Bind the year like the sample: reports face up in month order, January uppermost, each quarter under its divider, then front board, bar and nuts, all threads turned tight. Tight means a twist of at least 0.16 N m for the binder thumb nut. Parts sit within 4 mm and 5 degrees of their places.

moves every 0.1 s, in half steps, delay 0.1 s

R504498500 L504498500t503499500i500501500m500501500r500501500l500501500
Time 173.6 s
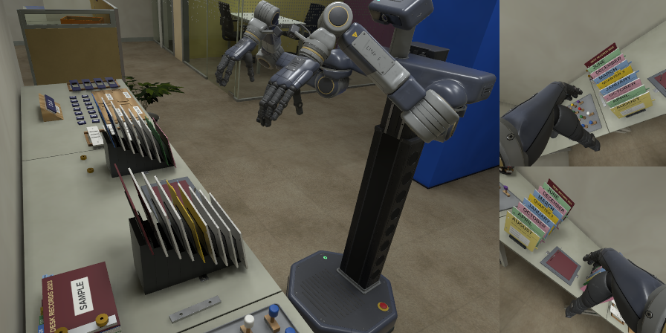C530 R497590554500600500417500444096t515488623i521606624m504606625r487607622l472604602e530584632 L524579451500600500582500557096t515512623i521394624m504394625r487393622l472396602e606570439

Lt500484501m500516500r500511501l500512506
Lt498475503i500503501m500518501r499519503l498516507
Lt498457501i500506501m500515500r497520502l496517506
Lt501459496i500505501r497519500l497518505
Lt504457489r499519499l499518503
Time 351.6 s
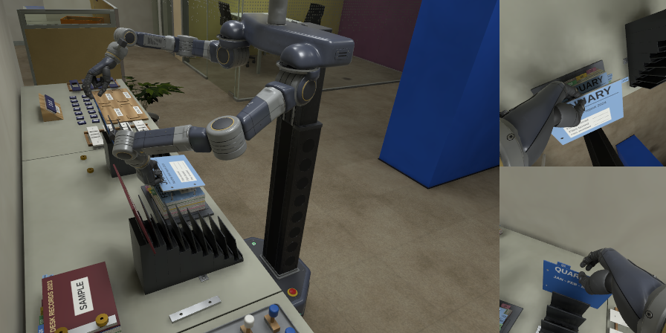C530 R373618576515593466409499458014t519556617i522586626m504586625r490538559l479538554e440588663 L437661520556530577537408509000t522433609i521422627m503425627r490462559l479463555e493602464

L504512500
L504512500
L504512500
L502510500
L502506500
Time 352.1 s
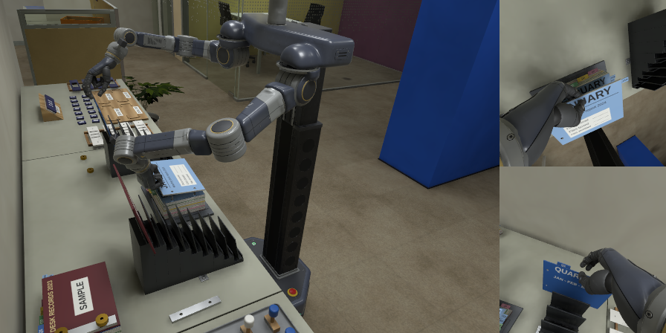C530 R373618576515593466409499458014t519556617i522586626m504586625r490538559l479538554e440588663 L437665520556530577537408508000t522433609i521422627m503425627r490462559l479463555e493604465

hold
hold
L504498498
Lt498505504i500492500m500492500r501500500
Lt496514509i500484499m500485500r501500499
Lt494520512i500481498m500485500
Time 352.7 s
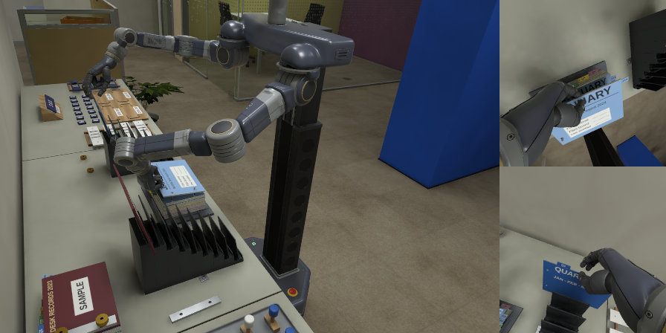C530 R373618576515593466409499458014t519556617i522586626m504586625r490538559l479538554e440588663 L437666520556530577537408508000t522433609i521421627m503424628r490462559l479463555e493604465

Lt497511507i500482497m500484499
Lt501498499i500494500m500498500
Lt503491495i500509502m500505500r499500500
Li500519502m500511500
Lt501496497i501520502
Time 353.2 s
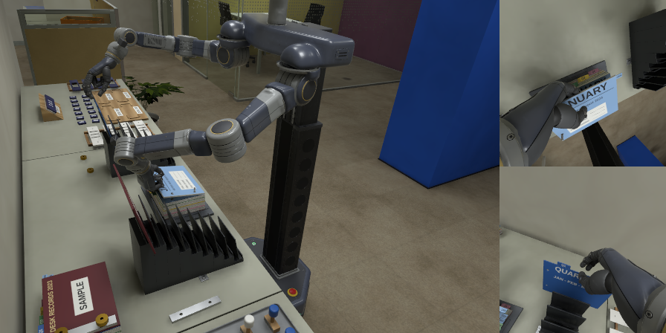C530 R373618576515593466409499458014t519556617i522586626m504586625r490538559l479538554e440588663 L437666520556530577537408509023t519444617i521401626m503410628r491462558l479462555e493604465

Li500519500
Lt500499499i500515499
Li499507499
Li499495500
Lt501497497i498482499
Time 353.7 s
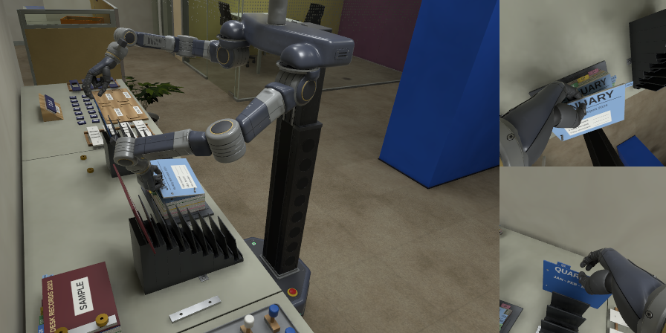C530 R373618576515593466409499458014t519556617i522586626m504586625r490538559l479538554e440588663 L437666520556530577537408508003t520440614i522425627m503420627r490462558l479463555e493604465

Lt501498498i498481498
Lt500500501i498481497
Li501497500
Rt502508494i499505499 Li502507502
Ri499504500 Li502511502
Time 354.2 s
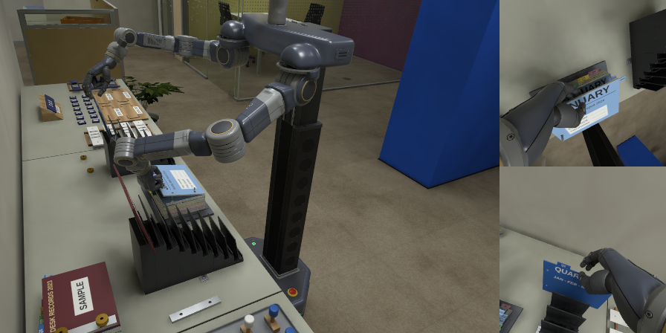C530 R373618576515593466409499458014t519556617i522586626m504586625r490538559l479538554e440588663 L437666520556530577537408508014t520439614i520401625m503418628r490462559l479463555e493604465

hold
Li500503500
Rt500501500
hold
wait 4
R506514500498502500500
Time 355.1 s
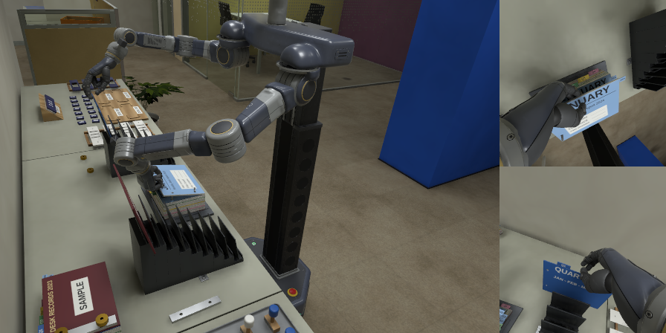C530 R373618576515593466409499458008t521564612i521590626m504586625r490538559l479538554e440588663 L437666520556530577537408508009t520439614i521412627m503418628r490462559l479463555e493604465

R508528502
R510532502
R508528502e504512502
R508524502e504506504
R508522502
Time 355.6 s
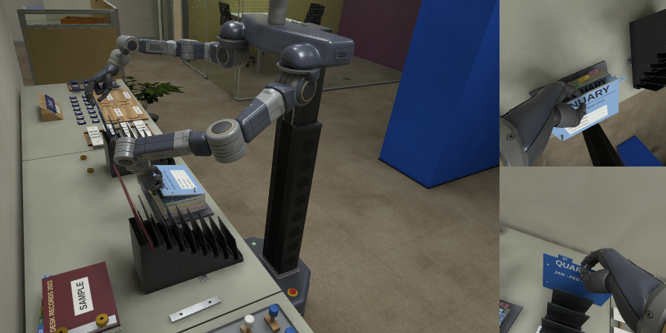C530 R374625577514593465409498458008t521565612i521590626m504586625r490538559l479538554e442592664 L437666520556530577537408509009t520439614i521412627m503418628r490462559l479463555e493605465

R506520500
R504518500
R504512500
hold
hold
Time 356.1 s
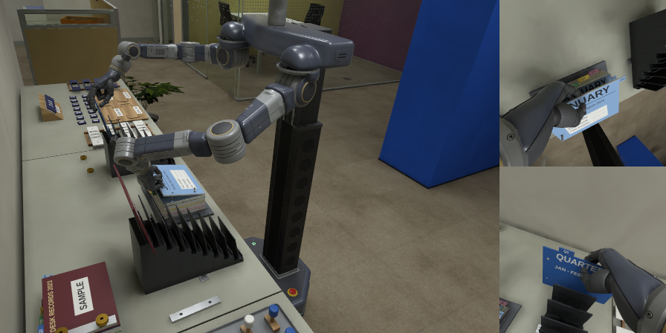C530 R374630577514593465409499458008t521564612i521590626m504586625r490538559l479538554e443594665 L437666520556530577537408508009t520439614i521412627m503418628r490462559l479463555e493605465

hold
Rt502507493i500485499m500486500
Ri501482500m500487500
Ri501484500m500487500
Rt501506495i500487500m500487499
Rt501510492i500485499m500487499
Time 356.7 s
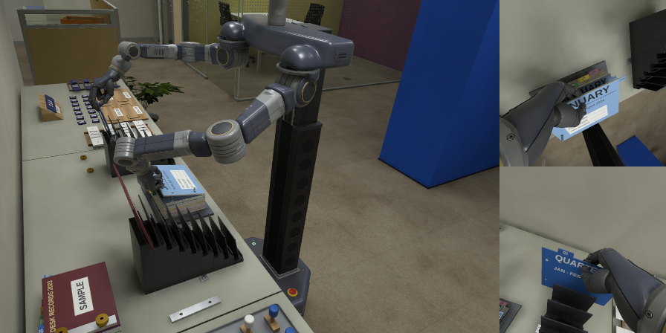C530 R374630577514593465409498458000t522568608i522577626m504577626r490538559l479538554e443595665 L437666520556530577537408508009t520439614i521412627m503418628r490462559l479463555e493605465

Rt502513487m500486498
Rt502514487
Rm500488497
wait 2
R498474496 L492496494496500508500
R494448492 L480496488494500514500
R494422482e474452484 L474494484492500516500e492484502
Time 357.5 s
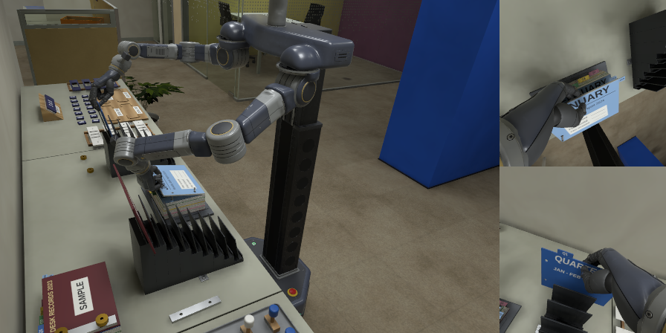C530 R374628577514593465409498458000t522567609i522575627m503574628r490538559l479538554e443594665 L436666520556532577539409510009t520439614i521412627m503418628r490462559l479463555e493605464

R500410470502500498500e468440477 L474494484492500516500e492484502
R521426458506500490500e465440467 L476492484492500518500e496484498
R545456447510500478500e463446459 L480488486490500520500e500492496
R559482445514498470500e463454453 L488464486488500524500t500501500e514472476
R567504447517498466500e465466451 L500440484486500528500t499503501i500499499
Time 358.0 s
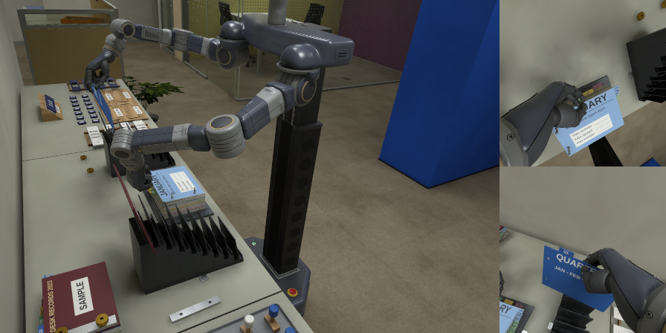C530 R378610568522592469409508459000t522567609i522576627m503573627r490538559l479538554e435579658 L428664515550547573553417517008t520439614i521412627m503420627r490462559l479463555e493601463

R571512449517498466500e467476449 L512430476484502530500t499503502
R573510449517498466500e467482445 L522430470484506530500t499503502
R571512449517498466500e469486443 L537440459482514528500t499502502i500499500
R569514449517498466500e469490437 L547452447482518524500
R569516449517498466500e471498436 L553458441482520522500
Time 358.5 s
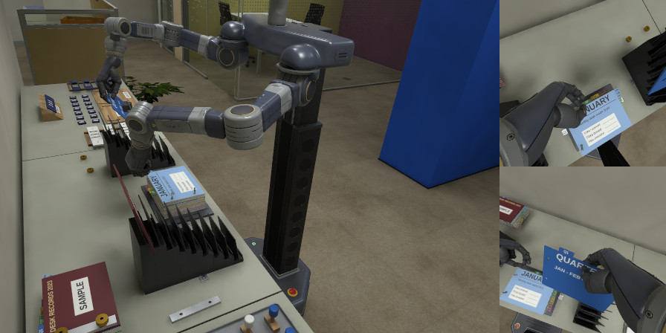C530 R397613555551584484418542461000t522567609i522576627m503573627r490538559l479538554e426572644 L431648507537570561575438525012t519443616i521411626m503420627r490462559l479463555e505587451

R569514449517498466500e473500432 L557460439482522522500
R571514451517498466500 L559460439480522522500
R571516451517498466500 L559460439480522522500
R571524451517500466500 L559462441482522522500
R569532451517500468500e485524428 L557462441482522522500e592484490
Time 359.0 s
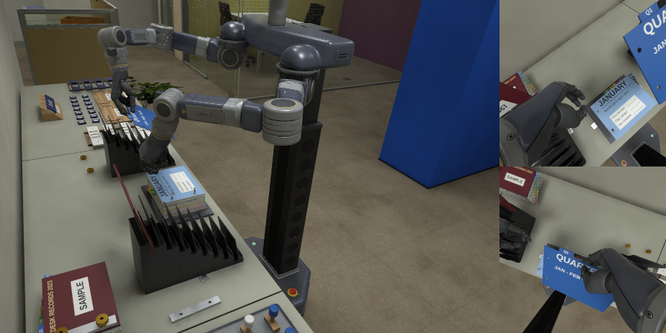C530 R415616542574567496435569468000t522567609i522576627m503573627r490538559l479538554e419573626 L444639491531585542589458519013t519444617i521411626m503420627r490462559l479463555e527579443

R563552451518500470500e489530422 L557462441480522522500e594484496
R555572451520500474500 L557462441480522522500e592492504
R541588459520500480500 L557462441482522522500e594504510
R529596464520502486500 L557462441482522522500e594512516
R520600470518502492500 L557464443482522522500e592520522
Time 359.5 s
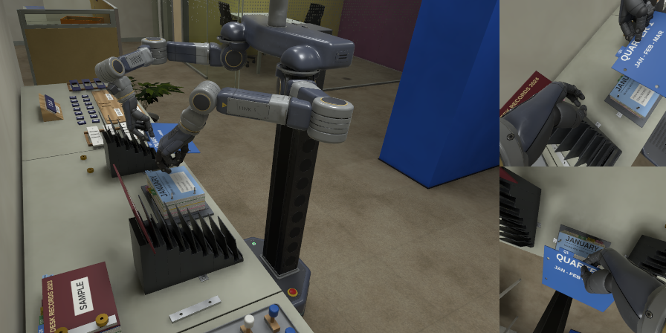C530 R432630529590544506458589483000t522567609i522576627m503573627r490538559l479538554e417583606 L460629474518597519598481505013t519444617i521411626m503420627r490462559l479463555e554577443

R516596476516502494500 L555468449482520520500e582526525
R510576482512502496500 L545474457486516516500e564524525
R508556488510500498500 L533480469490512512500e542520519
R504530496 L518486484494506506500e522508510
hold
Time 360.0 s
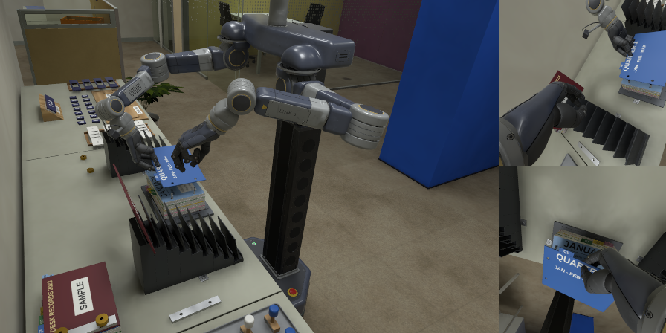C530 R437655521593535512465594498000t522567609i522576627m503573627r490538559l479538554e420595591 L473620457500600501599500488013t519443617i521411626m503420627r490462559l479463555e575583449

hold
L500500504
hold
hold
L500500504
R500498502
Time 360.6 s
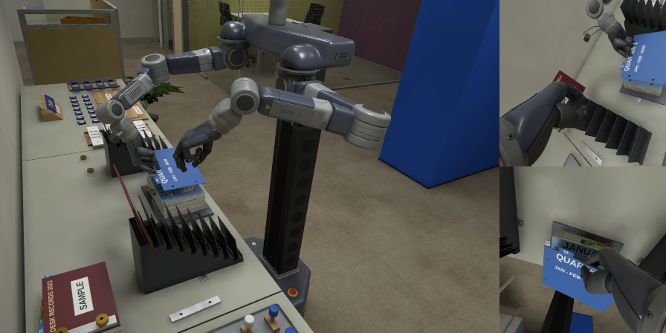C530 R437656521593535512465594499000t522567609i522576627m503573627r490538559l479538554e421595590 L474620457500600500599500488013t519443617i521411626m503420627r490462559l479463555e576583450

hold
R500498504500500498500 L500498504
hold
hold
R500504504496500502500 L496516526
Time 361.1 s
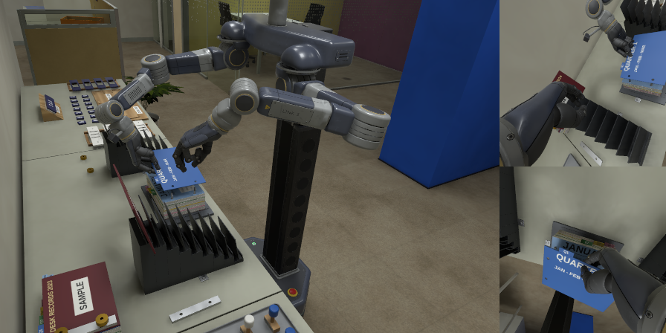C530 R437656521593535512465594499000t522567609i522576627m503573627r490538559l479538554e421595590 L474620457500600500599500488013t519443617i521411626m503420627r490462559l479463555e576583450

R500510504492500504500 L491536552
R498512506490500504500 L487552572e482510492
R498512506492500502500 L483560582e470512488
R500512504 L483564588e462516483
R500514504498500502500 L483564588e450528483
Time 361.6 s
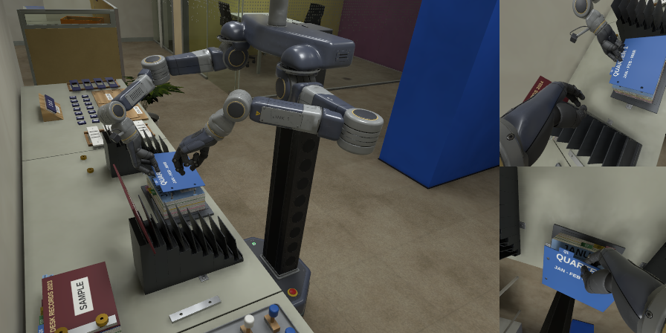C530 R436659522592537510463593493000t522567609i522576627m503573627r490538559l479538554e420597593 L470633473500600500599500488013t519443617i521411626m503420627r490462559l479463555e572585448

R500514502 L483564588e440538483
R502514502 L483566588
R502514504 L483566586498502500500
R500512502 L483564582
R502510502 L487564566
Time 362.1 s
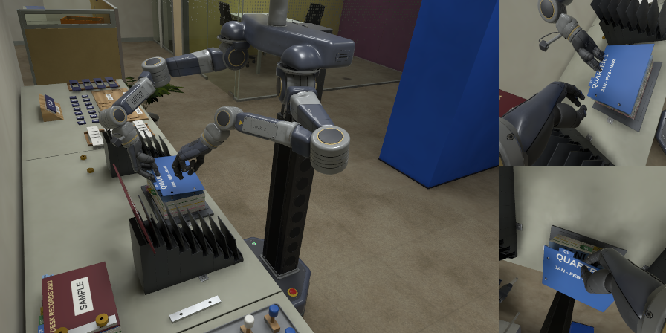C530 R436663522592538509463592492000t522567609i522576627m503573627r490538559l479538554e421598593 L465651496500600500599500487013t519443617i521411626m503420627r490462559l479463555e555597444

R504506500502500502500 L491564544
R504500500504500504500 L498560522
R504496498506500504500 L502554506
L502542500e508518508
L502530500e504510504
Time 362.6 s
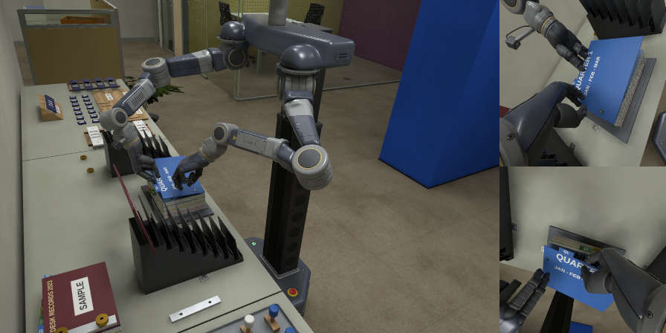C530 R437665521591540511461592495000t522567609i522576627m503573627r490538559l479538554e421598591 L463667504500600499599500487013t519443617i521411626m503420627r490462559l479463555e548612448

L500516500e502506502
L500504502e500502500
hold
Rt502514487 Li499500499
hold
Rr500500499
hold
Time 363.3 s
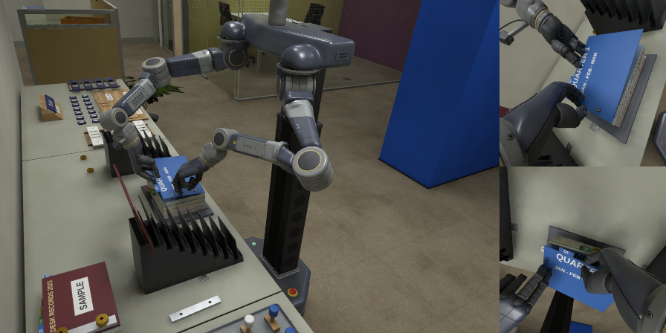C530 R437665521591540511460592495000t522567609i522576627m503573627r490538559l479538554e421598591 L463671504500600500599500487013t519443617i521411625m503420627r490462559l479463555e549614449

R502500504t501514487
hold
hold
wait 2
Rt497489508i500515500m500514501
Rt495483511i500519499m500515500
